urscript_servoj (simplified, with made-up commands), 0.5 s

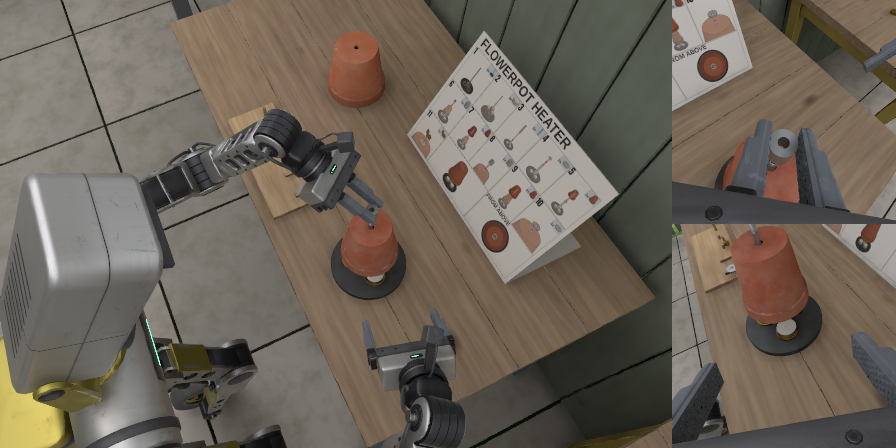R joints 42 38 -25 108 -92 78 -30, 468 -96 198, 21 79 -57, 97 -26 0, 104. L joints 48 27 -22 114 -119 88 0, 504 91 252, 51 -60 -61, -76 -65 0, 21. Torso joints 395. Base. Camera 290 -289 1079, 16 41 -90, 91 -42 -3
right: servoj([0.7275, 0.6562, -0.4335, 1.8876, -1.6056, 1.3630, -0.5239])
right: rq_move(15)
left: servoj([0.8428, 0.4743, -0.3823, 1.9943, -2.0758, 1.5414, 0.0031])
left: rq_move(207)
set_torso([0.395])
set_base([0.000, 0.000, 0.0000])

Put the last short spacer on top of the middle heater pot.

left: servoj([0.8209, 0.4789, -0.3845, 2.0002, -2.0826, 1.5260, -0.0049])
left: rq_move(230)
set_base([0.000, 0.000, 0.0001])
